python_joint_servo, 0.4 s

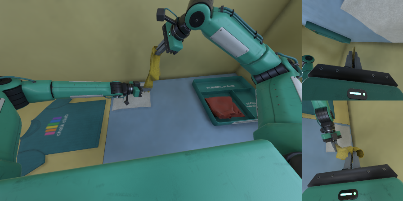R joints 85 43 -59 115 81 -80 150, 593 -108 355, 46 46 -76, 85 3 53, 4. L joints 86 32 -111 103 -132 0 -137, 593 -61 112, 27 -89 -38, 93 34 -15, 4. Torso joints 562. Base. Head -8 52. Camera 130 -11 586, 61 -8 -79, -14 -99 0
right.servo_j([1.488, 0.754, -1.033, 2.000, 1.407, -1.392, 2.617])
right.gripper.move(0.004)
left.servo_j([1.505, 0.562, -1.940, 1.803, -2.306, 0.007, -2.400])
left.gripper.move(0.004)
torso.move(0.562)
base.move(0.000, 0.000, 0.000)
head.move(-0.138, 0.907)

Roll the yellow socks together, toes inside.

right.servo_j([1.477, 0.765, -1.032, 1.999, 1.405, -1.384, 2.605])
right.gripper.move(0.000)
left.servo_j([1.493, 0.567, -1.925, 1.805, -2.030, 0.014, -2.123])
left.gripper.move(0.000)
